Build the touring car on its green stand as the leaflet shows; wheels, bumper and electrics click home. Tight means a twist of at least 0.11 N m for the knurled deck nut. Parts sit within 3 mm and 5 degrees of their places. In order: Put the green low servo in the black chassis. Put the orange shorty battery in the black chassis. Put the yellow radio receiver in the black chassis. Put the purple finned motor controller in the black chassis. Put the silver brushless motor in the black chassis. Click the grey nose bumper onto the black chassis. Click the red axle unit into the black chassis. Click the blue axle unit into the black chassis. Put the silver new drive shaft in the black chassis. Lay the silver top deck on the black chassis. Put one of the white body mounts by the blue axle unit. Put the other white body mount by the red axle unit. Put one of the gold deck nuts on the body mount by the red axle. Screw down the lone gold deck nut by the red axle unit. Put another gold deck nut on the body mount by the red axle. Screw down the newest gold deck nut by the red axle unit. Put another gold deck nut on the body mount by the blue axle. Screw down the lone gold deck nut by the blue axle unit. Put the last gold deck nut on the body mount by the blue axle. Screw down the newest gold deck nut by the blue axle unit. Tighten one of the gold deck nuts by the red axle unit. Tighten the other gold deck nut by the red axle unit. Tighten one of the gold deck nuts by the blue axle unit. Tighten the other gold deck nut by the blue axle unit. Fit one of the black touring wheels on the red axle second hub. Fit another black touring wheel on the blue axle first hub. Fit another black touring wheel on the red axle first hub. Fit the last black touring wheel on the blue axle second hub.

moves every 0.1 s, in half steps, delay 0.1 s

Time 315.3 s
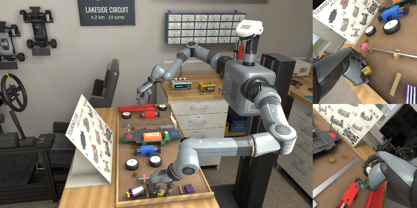C524 R478653584500600500406500467029t517515623i526577624m506544575r487541567e559583660 L503680423500600499592500460023t517473623i525434625m506434625r487459567e611618426

Lt500501500i500501500m500501500
Lt500497499i500503499m500502499
Lt501490497i499508498m500507498r500500497
Lt502483495i499510497m500509497
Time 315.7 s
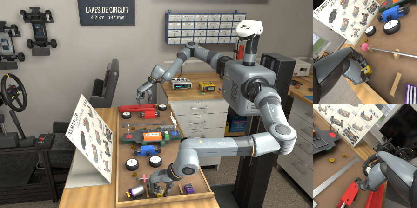C524 R478653584500600500406500467029t517515623i526577624m506544575r487541567e559583660 L503680423500600499592500460020t517472623i525436624m506435624r487459567e611618426

Lt502483495m500508497r500500497
Lr500500497
Lr500500497
Lr500500497
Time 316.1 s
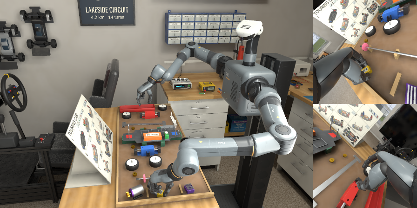C524 R478653584500600500406500467029t517515623i526577624m506544575r487541567e559583660 L503680423500600499592500460017t517470623i525437624m506437624r487459562e611618426

Lr500500497
L500498500
L500488500r500499497
L501476504
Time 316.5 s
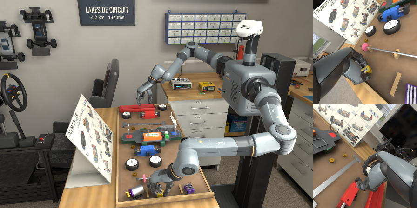C524 R478653584500600500406500467029t517515623i526577624m506544575r487541567e559583660 L503680423500600499592500460017t517470623i525437624m506437624r487459559e611618426

L501468525500498500500
L502466549500494500500r500499499
L505466576500488500500
L506466599500486498500
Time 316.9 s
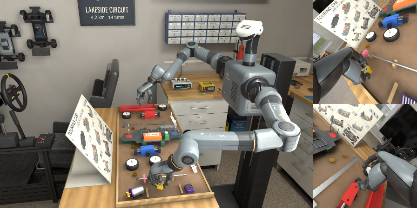C524 R478653583500600500406500467029t517515623i526577624m506544575r487541567e559583660 L503673430500600499593500463017t517470623i525437624m506437624r487458557e612614425

L506468611500484498500
L505470617502484500500
L504472619502484500500
L504474619502482500500
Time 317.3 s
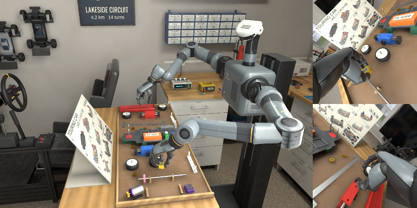C524 R478653584500600500406500467029t517515623i526577624m506544575r487541567e559583660 L504667454500600499596500474017t517470623i525437624m506437624r486458557e614610424

L504474619502482500500
L504478619500484500500
L504480619500484500500
L504482619500482500500
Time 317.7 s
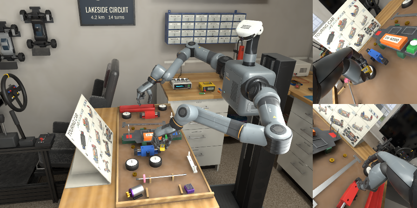C524 R478653584500600500406500467029t517515623i526577624m506544575r487541567e559583660 L506661480500600499599500486017t517470623i525437624m506437624r486458557e607618426

L506484622500482500500
L506486622500484500500
L506490622500484500500
L504496621500484500500
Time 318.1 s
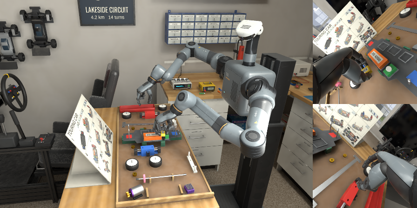C524 R478653584500600500406500467029t517515623i526577624m506544575r487541567e559583660 L507658506499600499600501499017t517470623i525437624m506437624r486458557e591629435

L504506619500484500500
L506516611500484500500
L505534587500488500500e454522566
L503546558502492500500e479518543
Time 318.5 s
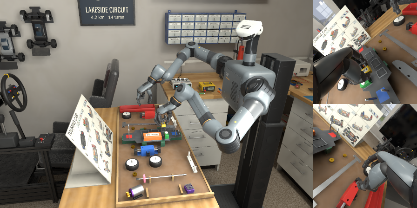C524 R478653584500600500406500467029t517515623i526577624m506544575r487541567e559583660 L508660531499600499599501511017t517470623i525437624m506437624r486458557e573637453

L503542527
L502530509
L500516500
L500506500
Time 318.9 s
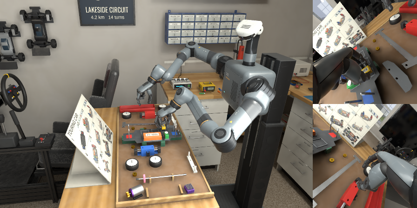C524 R478653584500600500406500467029t517515623i526577624m506544575r487541567e559583660 L508668536499600500599501514017t517470623i525437624m506437624r486458557e570640458

L500502500
hold
hold
L502504500498500500500
L504508501496500499500
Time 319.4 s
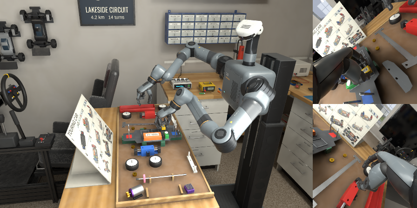C524 R478653584500600500406500467029t517515623i526577624m506544575r487541567e559583660 L508668536499600500599501514017t517470623i525437624m506437624r486458557e571640458

L504510501
L502510500498502500500
L500510500t501485496m500508497
L500510500
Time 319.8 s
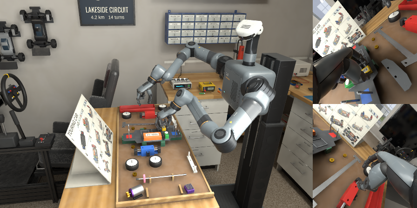C524 R478653584500600500406500467029t517515623i526577624m506544575r487541567e559583660 L509670536500600498599501513017t517470623i525437624m506437624r486458557e571641459

hold
hold
hold
L501506496
L501504494
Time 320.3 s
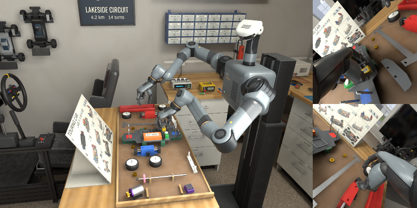C524 R478653584500600500406500467029t517515623i526577624m506544575r487541567e559583660 L509670536499600498599501513017t517470623i525437624m506437624r486458557e571641459

L503502495500496500500
L505502497500494500500
L506502501500494500500
L505502505500494500500
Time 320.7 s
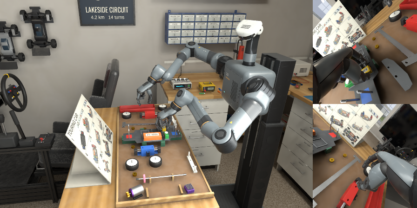C524 R478653584500600500406500467029t517515623i526577624m506544575r487541567e559583660 L509670536499600498599501515017t517470623i525437624m506437624r486458557e571641459

L501502506
L496502507500502500500
L493504505500506500500
L492504500500510500500
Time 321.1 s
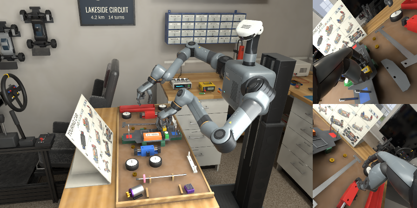C524 R478653584500600500406500467029t517515623i526577624m506544575r487541567e559583660 L509670537499600498599501517017t516470623i525437624m506437624r486458557e571642460

L493504496500510500500
L493504493500508500500
L498504489498506500500
L502504490
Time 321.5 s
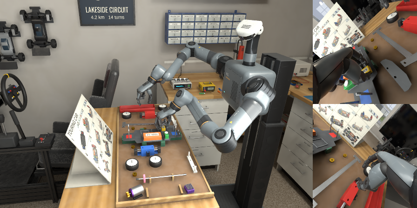C524 R478653584500600500406500467029t517515623i526577624m506544575r487541567e559583660 L508670537499600498599501510017t517471623i525437624m506437624r486458557e571641458

L504504493500498500500
L505504497500496500500
L504504501500494500500
L501504504500494500500
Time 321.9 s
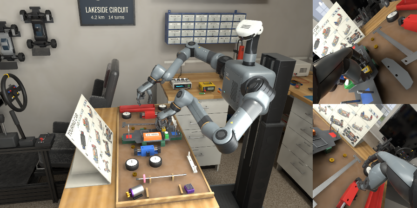C524 R478653584500600500406500467029t517515623i526577624m506544575r487541567e559583660 L509671536499600498599501510017t517470623i525437624m506437624r486458557e572641458

hold
hold
hold
L500500500
hold
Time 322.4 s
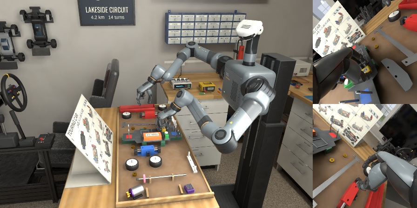C524 R478653584500600500406500467029t517515623i526577624m506544575r487541567e559583660 L509671536499600498599501513017t517470623i525437624m506437624r486458557e571642459

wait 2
Lt501490497i500505499m500504498
Lt500498500i500501500m500501500
Lt500501500i500499500m500499500
Lt500502500i500499500m500499500
